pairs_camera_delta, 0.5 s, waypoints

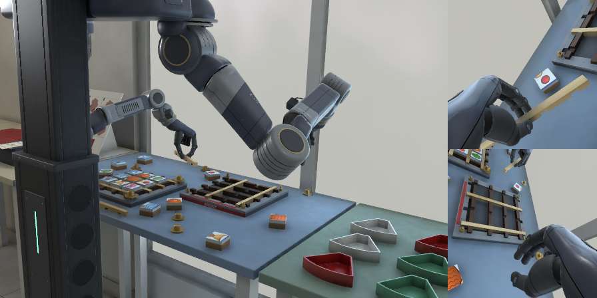R 210 29 1292, -2 97 23, -40 -22 89, 18, tips 15 30 124, 24 64 126, 7 64 125, -10 40 66, -22 39 60. L -140 22 1678, -2 97 23, -92 7 -38, 8, tips 15 -35 124, 23 -58 125, 7 -58 125, -9 -41 58, -21 -40 52. Base. Camera 491, 2 -97 -23

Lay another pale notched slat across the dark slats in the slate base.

R: position x=+0 y=+0 z=+0 grip=+1 thumb thumb_x=+0 thumb_y=+1 thumb_z=+0 index index_x=+0 index_y=+0 index_z=+0 middle middle_x=+0 middle_y=+0 middle_z=+0 ring ring_x=+0 ring_y=+0 ring_z=+0 little little_x=+0 little_y=+0 little_z=+0 | L: position x=+63 y=+24 z=-90 rotation rx=-2.4 ry=+34.1 rz=+2.1 grip=-8 thumb thumb_x=+1 thumb_y=-9 thumb_z=-2 index index_x=+0 index_y=+3 index_z=-1 middle middle_x=-1 middle_y=+5 middle_z=-2 ring ring_x=-1 ring_y=-1 ring_z=-1 little little_x=+0 little_y=-2 little_z=-2 | base forward=+0 left=+0 turn_left=+0.0
